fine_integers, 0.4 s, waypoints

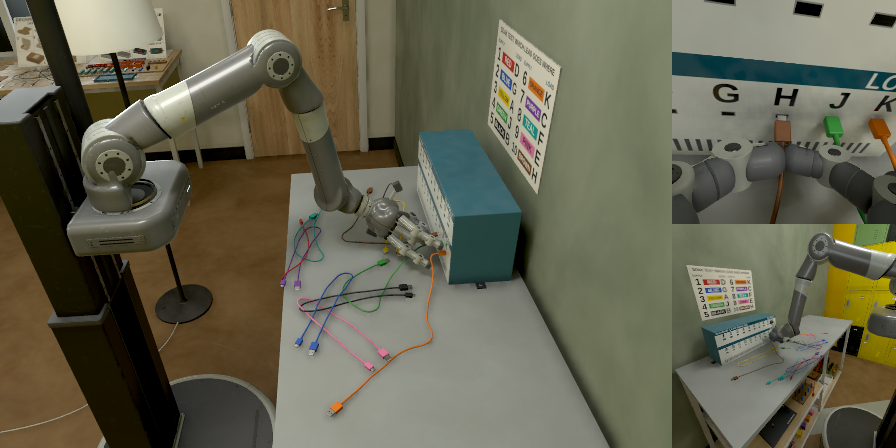R 754 141 65, 88 -15 -46, -10 -99 12, 0, tips 0 -11 158, 30 95 176, 0 8 161, -30 96 176. Base. Camera 510 -1015 893, 0 83 -55, 100 -4 -5
75407,14051,6460,25573,-371,15419,0,0,-1070,15821,3034,9500,17616,0,798,16119,-3034,9624,17563,0,0,0

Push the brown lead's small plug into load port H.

76116,13881,7295,25388,9,17725,0,0,-400,15470,3034,9436,17662,0,-400,15446,-3034,9477,17634,8,1,-2
